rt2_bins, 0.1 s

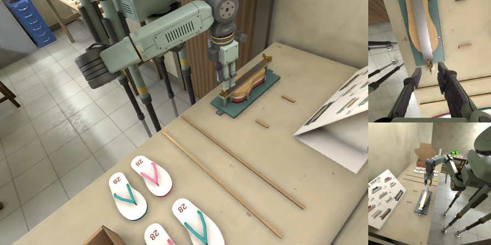R 517 -4 143, 1 0 -100, 98 -20 1, 37. Base. Camera 917 -437 632, -57 33 -76, 66 74 -17

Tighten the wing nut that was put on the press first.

0 127 129 123 128 128 128 176 128 128 128
